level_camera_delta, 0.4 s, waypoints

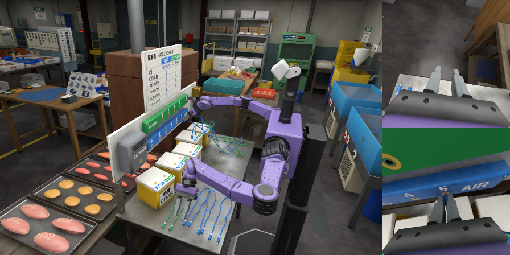R -28 653 1522, -66 71 26, 37 0 93, 11. L -25 769 747, -24 77 -59, -93 0 37, 28. Base. Camera 929, 1 43 90, 100 -3 0

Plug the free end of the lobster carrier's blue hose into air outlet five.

R486502505500500501489 L498501500500500500500 B500500500
